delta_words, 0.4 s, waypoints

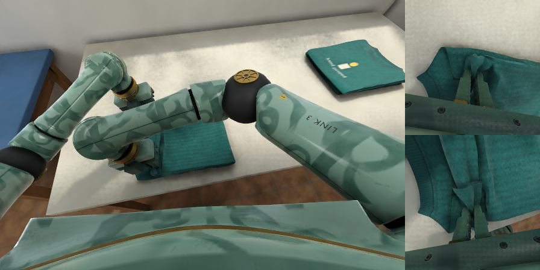R -153 479 149, 23 97 4, 95 -23 19, 8. L -189 479 341, 23 97 6, 95 -24 18, 8. Base. Camera 1310, 0 89 47, 100 0 0

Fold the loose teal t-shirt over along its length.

R right 1 tipaway 0 close 3 L right 1 up 1 tipaway 0 close 3 B500500500
